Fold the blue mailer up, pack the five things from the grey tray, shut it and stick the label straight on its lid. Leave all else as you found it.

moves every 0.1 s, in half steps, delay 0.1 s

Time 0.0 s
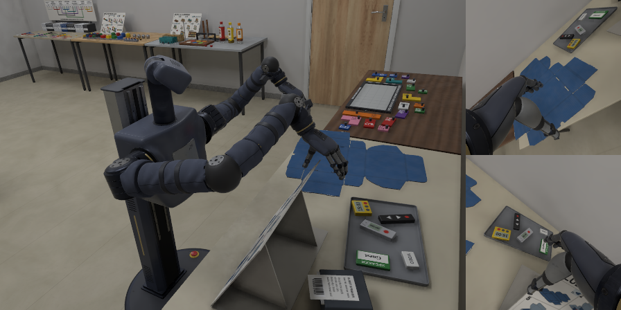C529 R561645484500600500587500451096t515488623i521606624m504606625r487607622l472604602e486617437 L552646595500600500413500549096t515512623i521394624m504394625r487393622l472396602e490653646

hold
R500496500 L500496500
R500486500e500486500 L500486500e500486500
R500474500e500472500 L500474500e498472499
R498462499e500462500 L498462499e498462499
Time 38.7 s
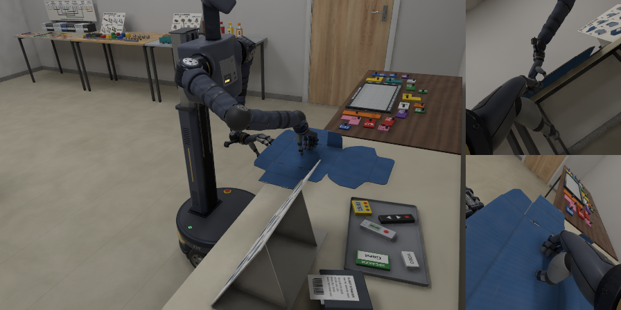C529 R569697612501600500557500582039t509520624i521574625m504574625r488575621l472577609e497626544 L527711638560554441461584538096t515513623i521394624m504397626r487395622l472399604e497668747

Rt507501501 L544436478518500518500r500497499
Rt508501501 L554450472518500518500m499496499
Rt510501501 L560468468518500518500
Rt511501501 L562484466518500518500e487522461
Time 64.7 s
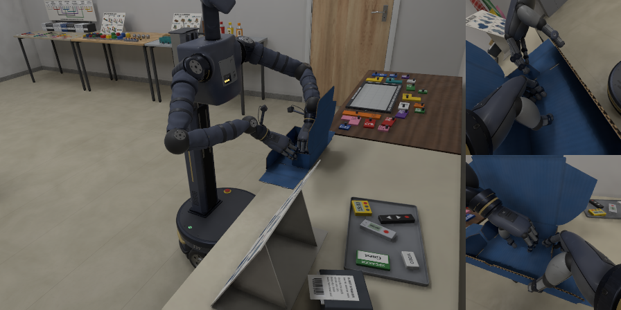C529 R545684591528581552586503450090t515491623i521597627m510595626r484606620l472598606e443640534 L567697604500600499542501591040t515481624i521426625m504426625r488425621l472423610e582633702

R509526497511502518500i500497498m494501499r504484502l500494503
R509528497511500520500 Li501500500
R507532498513500519500i499501499l500498501
R504534499513500519500t501504501
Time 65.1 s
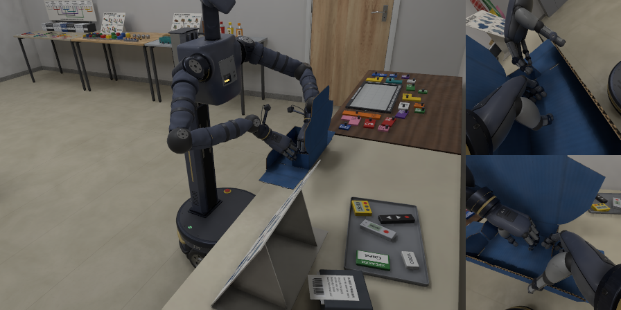C529 R545684591523581554586508450086t514490624i522592626m510590625r482601620l472592608e445640534 L566697604501600499542501591040t515481624i521426625m504426625r488425621l472423610e582633702

R504534499513500519500
Rt501503501
hold
hold
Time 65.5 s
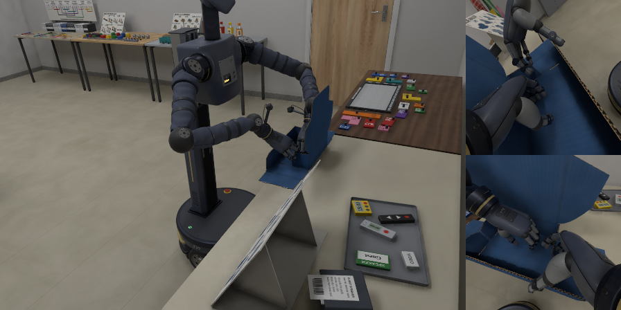C529 R546684591521581554586512450086t514490624i522592626m511590625r482601620l472591608e446640534 L566697604501600499542501591040t515481624i522426625m504426625r488425621l472423610e582633702

hold
R502534499511500512500 Li499500500
R500534500510500509500
R498532501508500507500m493505501 Lt503497501
R498530501508500507500
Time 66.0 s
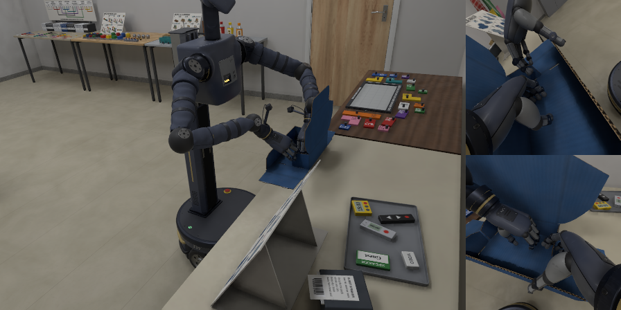C529 R545685591522582553586509450087t515490624i522593626m511591625r482601620l472591608e446640534 L567697604501600499542501591040t515481624i521426625m504426625r488425621l472423610e582633702

R498530501
hold
Rm493503500
Lt502497500
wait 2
R498528501
R495528503
R493528502 Lt501497500
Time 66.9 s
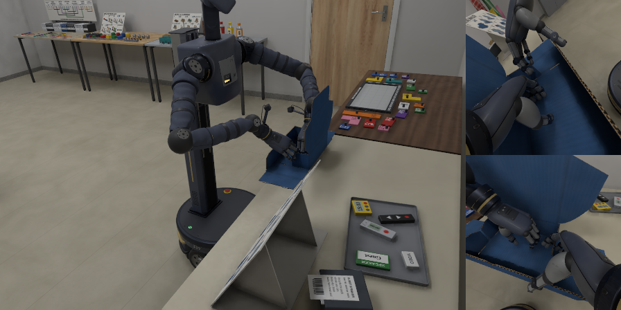C529 R545685591523582553586509450088t516491624i522594626m511593625r482601620l472591608e445640534 L567697604501600499542500591040t515481624i521426625m504426625r488425621l472423610e582633701

R493528502
hold
Li501500500
hold
